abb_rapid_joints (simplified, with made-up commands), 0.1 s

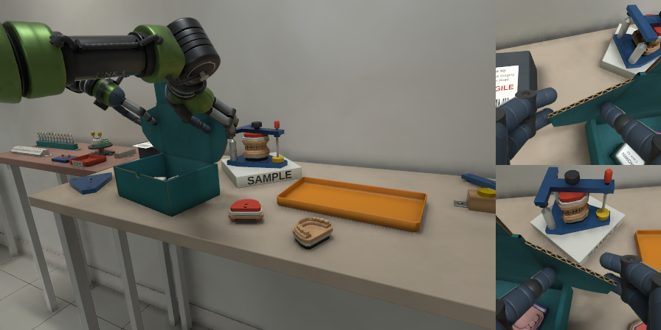R joints 9 -2 95 55 -69 47, 602 -192 168, 74 7 -67, 10 -99 0, 44, tips 0 -31 146, 12 29 146, -12 31 147. L joints -3 6 86 56 -70 46, 633 78 174, 70 -24 -67, -33 -94 0, 43, tips 0 30 145, 12 -29 146, -12 -31 147. Torso joints 827. Base. Camera 62 -630 287, 79 54 -29, 54 -84 -6
T_ROB_R: MoveAbsJ [9.0,-2.1,94.5,55.1,-68.8,46.8], v10, fine, tool0;
T_ROB_R: g_MoveTo 43.6;
T_ROB_R: Set_thumb [0.0,-30.7,145.5];
T_ROB_R: Set_index [11.5,29.3,146.5];
T_ROB_R: Set_middle [-11.5,30.6,146.8];
T_ROB_L: MoveAbsJ [-2.9,5.8,86.3,56.0,-69.7,45.7], v10, fine, tool0;
T_ROB_L: g_MoveTo 42.9;
T_ROB_L: Set_thumb [0.0,30.1,145.3];
T_ROB_L: Set_index [11.5,-29.2,146.5];
T_ROB_L: Set_middle [-11.5,-30.6,146.8];
Set_torso [827.3];
Set_base [0.0,0.0,0.0];

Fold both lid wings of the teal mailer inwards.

T_ROB_R: MoveAbsJ [4.6,-5.6,97.5,51.0,-57.2,55.4], v200, fine, tool0;
T_ROB_R: g_MoveTo 42.5;
T_ROB_R: Set_thumb [0.0,-30.5,145.6];
T_ROB_R: Set_index [11.5,29.7,146.5];
T_ROB_R: Set_middle [-11.5,28.6,146.8];
T_ROB_L: MoveAbsJ [-6.8,2.2,90.3,51.5,-59.2,54.8], v200, fine, tool0;
T_ROB_L: g_MoveTo 41.8;
T_ROB_L: Set_index [11.5,-28.9,146.7];
T_ROB_L: Set_middle [-11.5,-28.9,146.7];
Set_base [0.0,0.1,0.0];
